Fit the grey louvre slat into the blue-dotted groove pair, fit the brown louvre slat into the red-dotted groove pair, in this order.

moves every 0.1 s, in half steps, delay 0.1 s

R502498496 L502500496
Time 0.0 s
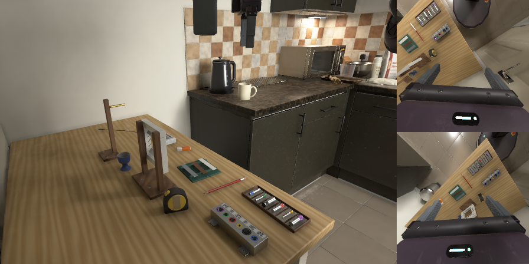C521 R533503425500600500495500400110e604435398 L502495321500600500495500400110e552432260

R502502496 L502502496
R502512498e494514501 L504512496e499516506
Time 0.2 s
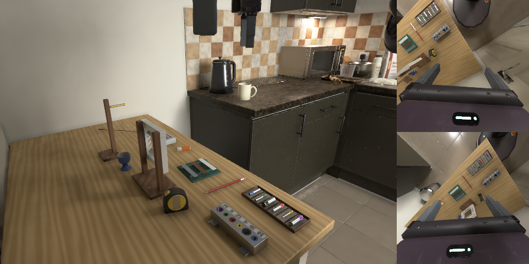C521 R533503425500600500495500400110e604435398 L502496321500600500495500400110e552432260

R502524498e494528499 L504524498e501530506
R502534496e494538499 L502536498e501540508
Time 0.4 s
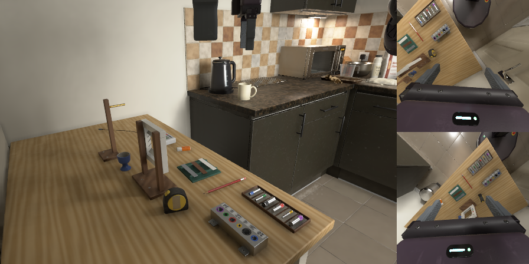C521 R533505425500600500495500400110e604436398 L502498321500600500495500400110e551433260

R502544498e496544504 L502546498e496544504
R502550498e497546508 L502552496e490546499
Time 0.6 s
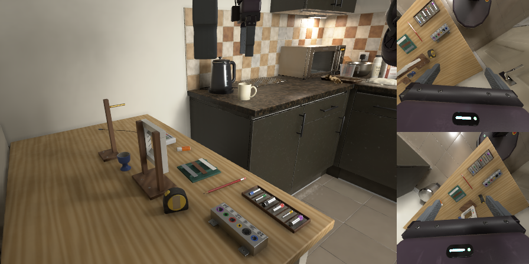C521 R533511425500600500495500400110e604443398 L502504321500600500495500400110e551439260

R502544496e497542506 L502544496e494544501
R502538496e496540502 L502538496e498542504
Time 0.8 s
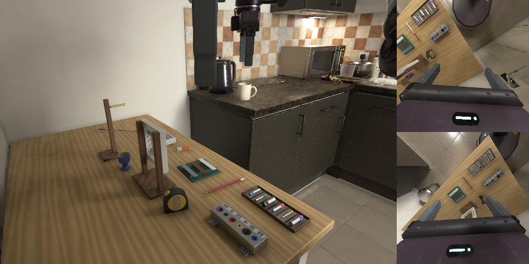C521 R533516425500600500495500400110e605445399 L502508321500600500495500400110e550442259

R504534496e494538499 L504536496e501542506
R504534498e494540499 L504536496e501542506
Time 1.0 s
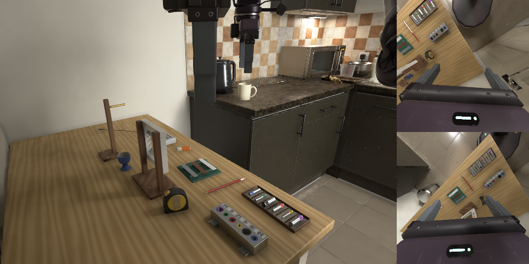C521 R533520425500600500495500400110e605450399 L502512321500600500495500400110e550446259

R502536498e494540501 L502538496e499542506
R502538498e494540501 L502540498e499542506
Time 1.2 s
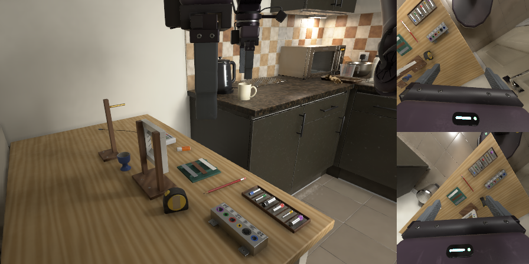C521 R533525425500600500495500400110e605456399 L502518321500600500495500400110e550453259

R502538498e496540502 L502540498e499542506
R502536496e496540500 L502538496e499542506
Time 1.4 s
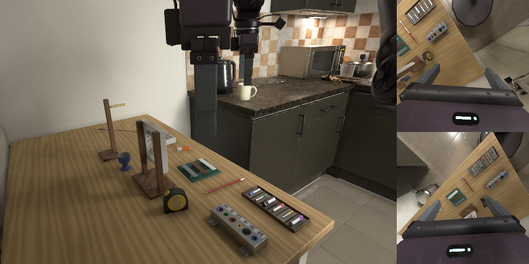C521 R533529425500600500495500400110e605458399 L502521321500600500495500400110e550455259

R502536496e494540499 L502536496e499542506
R502536496e494540499 L502536496e501542506
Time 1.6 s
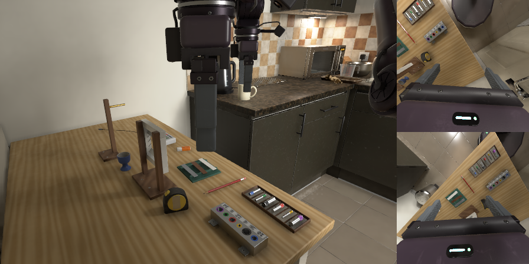C521 R533534425500600500495500400110e605465399 L502527321500600500495500400110e550462259

R502538498e494540501 L504538498e501542506
R502536498e494538499 L502538498e501542508
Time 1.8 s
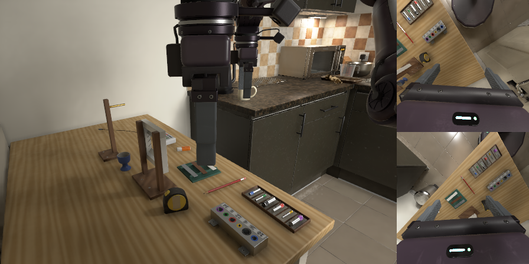C521 R533537424500600500495500400110e605467399 L502530321500600500495500400110e550464259

R502528498e492536495 L502530498e507540511
R502516498e492526495 L502516496e509530511
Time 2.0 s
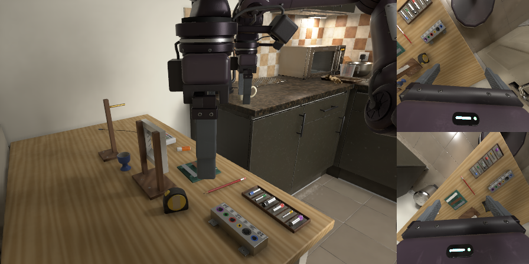C521 R533542425500600500495500400110e604473398 L502535321500600500495500400110e551470260

L504504496e505512509
hold
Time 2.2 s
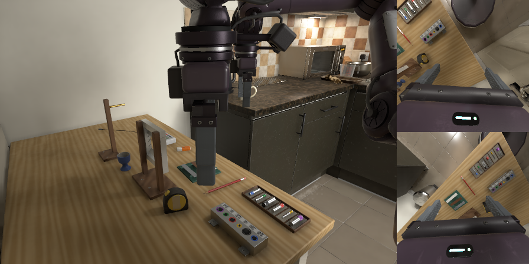C521 R533543425500600500495500400110e604475398 L502535321500600500495500400110e552472260

hold
hold
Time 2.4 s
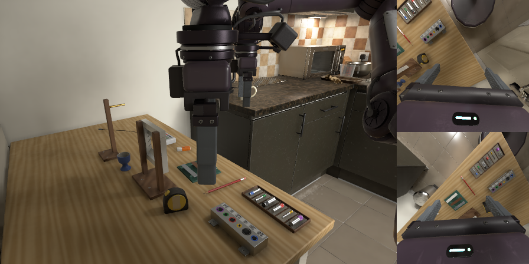C521 R533543425500600500495500400110e604475398 L502535321500600500495500400110e552471260

hold
R492512501500496502500e492500499
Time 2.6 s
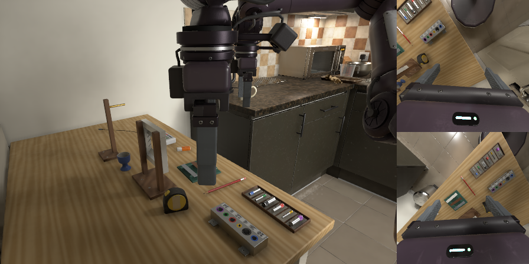C521 R533543425500600500495500400110e604475398 L502535321500600500495500400110e552471260

R479526508500490504500e486500501
R464542516499482508500e478512518
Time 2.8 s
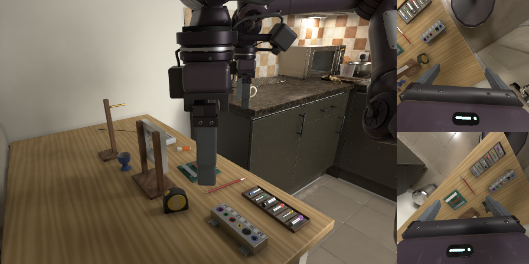C521 R532545425499600500497500400110e604474398 L502535321500600500495500400110e552472260

R449556523497476512500
R441566526497474512500
